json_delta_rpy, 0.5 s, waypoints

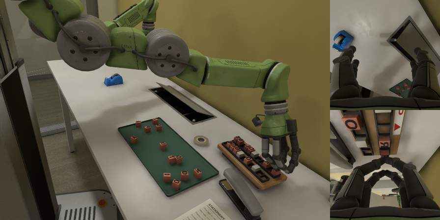R 679 -317 80, 11 -45 -89, 98 21 1, 0, tips 18 -5 145, 18 5 145, -18 5 146, -18 -5 146. L 407 422 162, 0 0 -100, 87 -50 0, 126, tips 18 74 147, 18 -74 147, -18 -74 147, -18 74 147. Base. Camera 234 -716 504, 21 85 -48, 98 -21 6

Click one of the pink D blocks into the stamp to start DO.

{"right": {"position": {"x": 3.1, "y": -0.3, "z": 9.3}, "rotation": {"roll": 0.0, "pitch": 0.9, "yaw": 0.0}, "thumb": {"thumb_x": 1.3, "thumb_y": 28.0, "thumb_z": -18.5}, "index": {"index_x": 0.0, "index_y": -39.7, "index_z": -29.6}, "middle": {"middle_x": 0.0, "middle_y": -40.6, "middle_z": -32.6}, "ring": {"ring_x": 0.0, "ring_y": 41.1, "ring_z": -32.6}}, "left": {"position": {"x": 1.9, "y": -0.8, "z": -0.1}, "rotation": {"roll": 0.1, "pitch": 0.1, "yaw": 0.0}}}
